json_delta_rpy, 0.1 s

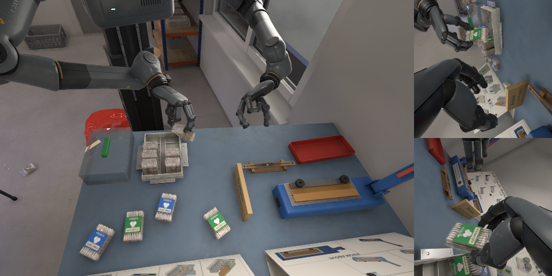R 480 -31 124, 55 -21 -81, 78 48 41, 43, tips 17 16 124, 26 75 124, 6 75 124, -13 42 56. L 601 177 153, 82 -38 -43, 43 90 1, 52, tips 17 -12 124, 27 -81 125, 6 -81 125, -13 -40 67. Camera 869 -224 617, -49 39 -78, 53 84 8

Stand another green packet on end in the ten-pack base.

{"right": {"position": {"x": -2.0, "y": -2.8, "z": -0.2}, "rotation": {"roll": -3.2, "pitch": 0.0, "yaw": 2.6}, "grip": 0.30}, "left": {"grip": 0.55}}
